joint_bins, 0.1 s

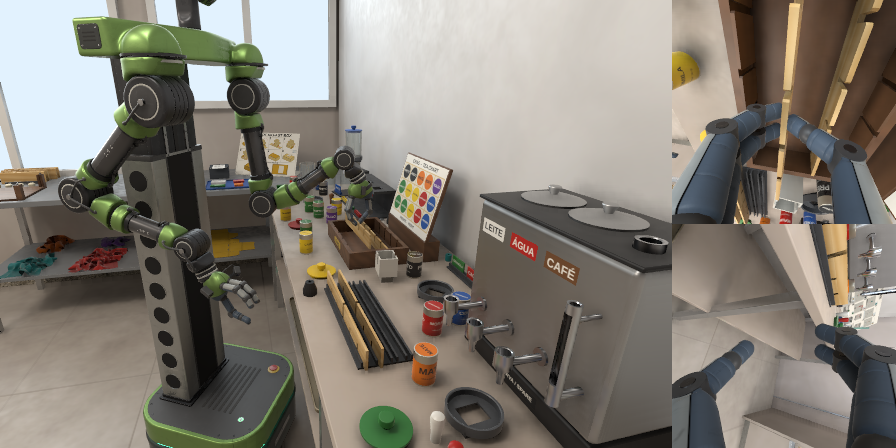R joints -1 -55 130 -1 -50 17, 284 -245 787, 88 -18 -43, 39 -21 89, 61, tips 0 -40 145, 12 39 146, -12 39 146. L joints 8 -1 127 -5 -93 -158, 460 261 887, -5 -19 -98, 87 47 -13, 0, tips 0 9 144, 12 -8 146, -12 -7 146. Torso joints 577. Base. Camera 762 -1048 1358, -26 90 -34, 96 28 0

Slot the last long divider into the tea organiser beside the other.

128 128 128 128 128 128 124 128 128 128 128 128 128 128 128 128 128 128 128 128 129 128 0 128 128 128 128 128 128 128 128 128 128 128 128 128
